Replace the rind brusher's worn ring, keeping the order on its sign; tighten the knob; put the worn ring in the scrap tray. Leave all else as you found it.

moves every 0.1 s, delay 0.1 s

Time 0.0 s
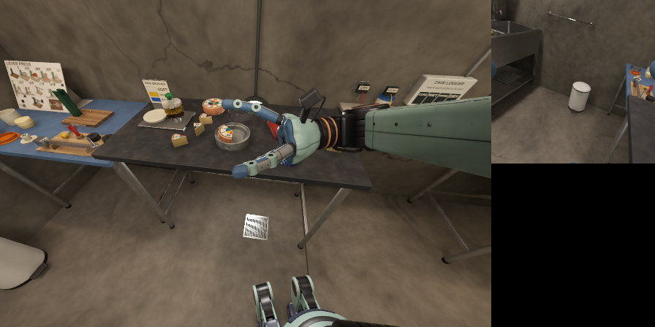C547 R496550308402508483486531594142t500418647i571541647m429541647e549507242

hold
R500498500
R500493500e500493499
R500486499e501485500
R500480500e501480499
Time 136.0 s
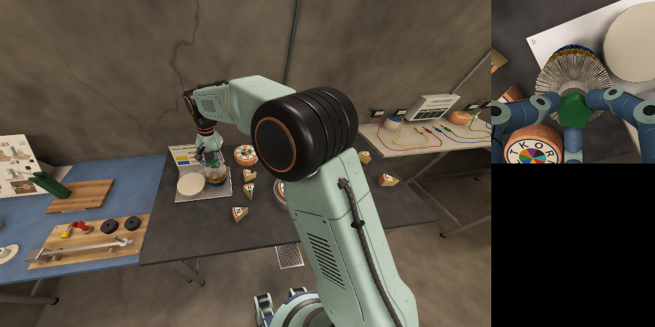C547 R469617363500600500435500576028t500479646i521510645m480512645e518532295

R500499501500545500500
R500499501500535500500
R500499501500531500500
R500499501500529500500
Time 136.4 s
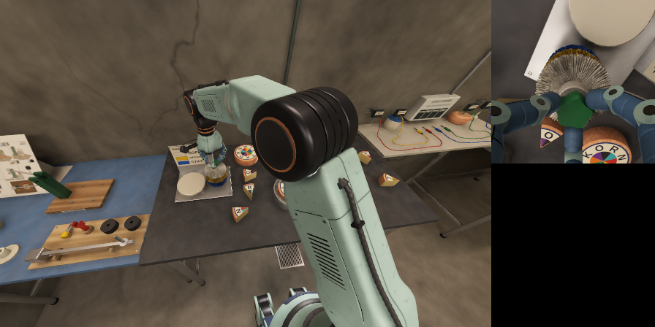C547 R469617363500600500497500600028t500479646i521510645m480512645e518532295

R500499501500529501500i466486477m530480478
R501499501500529501500
R501499501500530500500
R501499501500529500500
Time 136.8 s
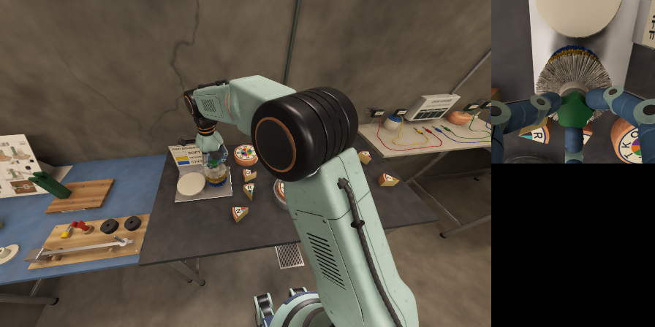C547 R469617363500600500539500592028t500479645i521509645m481513645e518532296

R501499501500529500500i464487477m529479478
R501499501500529500500
R501499501500529500500t500526486i463489477m527478479
R501499501500530500500
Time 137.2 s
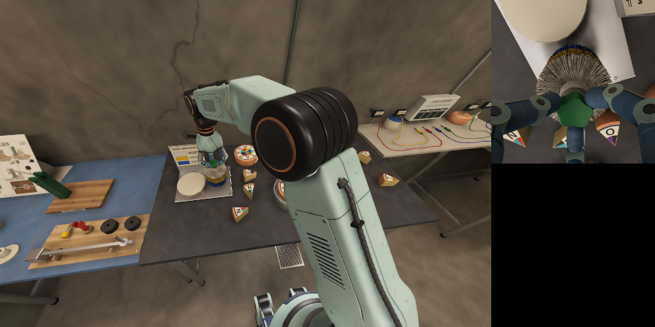C547 R469617363500600500578500563028t500479645i522508645m482514645e519532296

R501499502500530500500i462491477m526476479
R501499502500529500500
R501499502500522500500
R501499501500515499500t501526486i461493477m525474479
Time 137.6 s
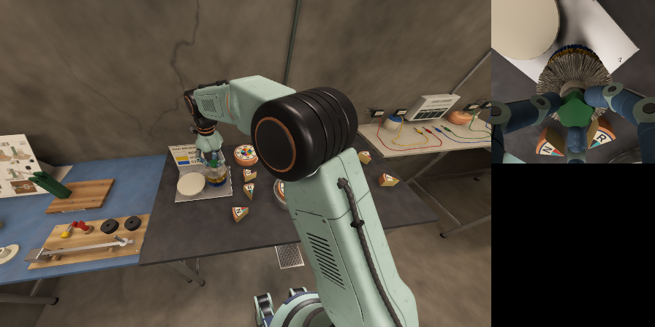C547 R469617363500600500595500530029t500479646i523507645m483514645e518532296

R501499502500512499500
R502499502500512500500t501526486i459495476m523472479
R502499502500512500500
R502499502500512500500t501526486i458497476m522471479
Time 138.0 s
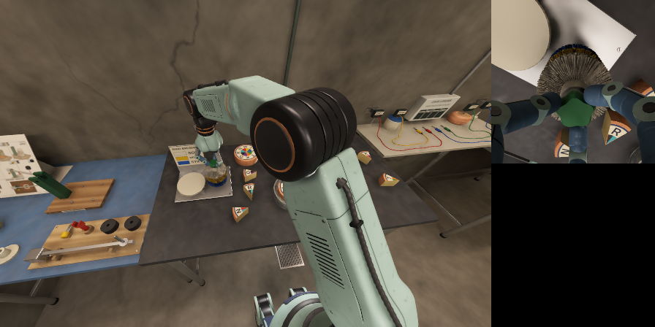C547 R469617363500600500599500511029t500479646i523506645m484515645e518532296

R501500500500497500500
Rt501526486i458498476m522469478
R501500500t501525486
Rt501526486
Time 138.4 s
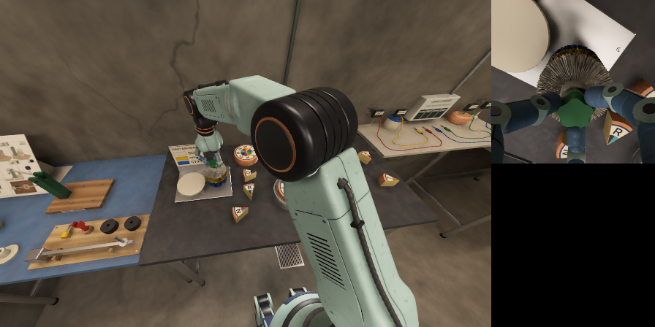C547 R469617363500600500599500513029t500479646i522508645m482514645e518532295

Rt501526486
Rt501516493i471497487m518482488
R501499500t500503499i495500499m503496499
Rt500498500i501501500m499501500
Rt500497500i503502500m497501500
Rt500492500i505506500m492503500
Rt500488500i507509500m488503500
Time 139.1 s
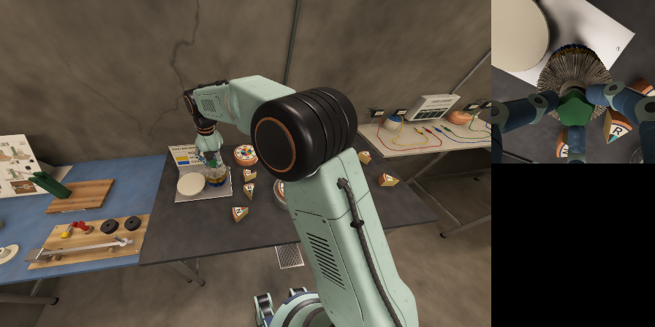C547 R469617363500600500599500512034t500476646i525508646m481516646e518532296

Ri505508500m491502501
Rt500495500i502505500
R500499500
R501491500
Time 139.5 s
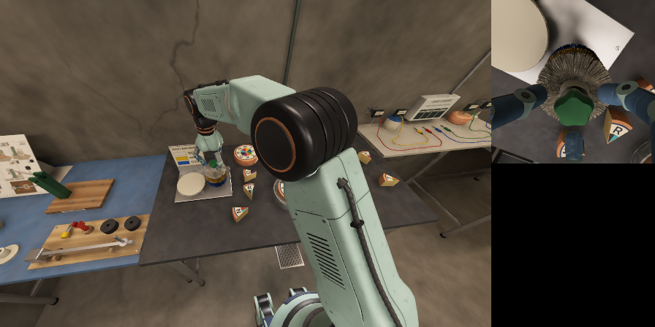C547 R469617363500600500599500512053t500465646i531516646m471518646e518532296

R503481500501501501500
R515477500506504502500
R530480501511508503500
R540486501515511505500
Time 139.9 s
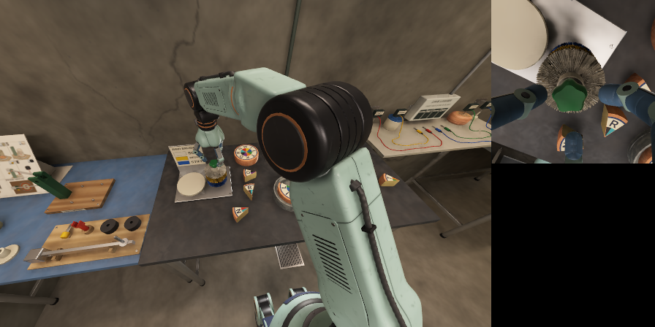C547 R474609363498600506600502508053t500465646i530517646m470518647e525525289

R544493502516512506500
R545497502516512506500
R544498502516511507500
R547498500516512508500
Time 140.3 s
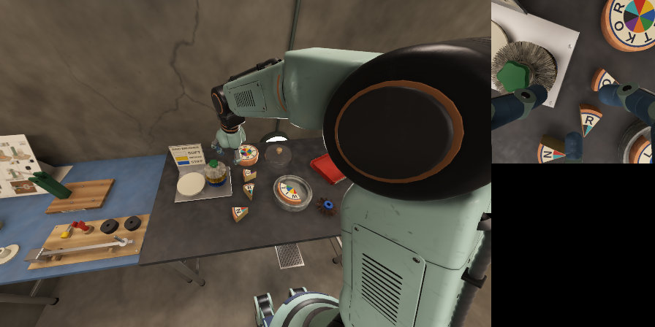C547 R490606365493596527599510493053t500465646i530517646m470518647e535516278

R550499498514512508500
R551502496511512508500
R553504494509512507500
R552505491505512506500
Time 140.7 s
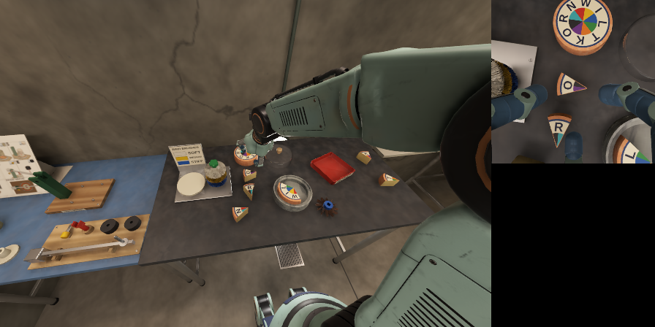C547 R514606364487586550594527477053t500465646i530517646m470518647e548509261

R551506488501511505500
R550508485497511504500
R550510482494511503500
R547511480491510502500
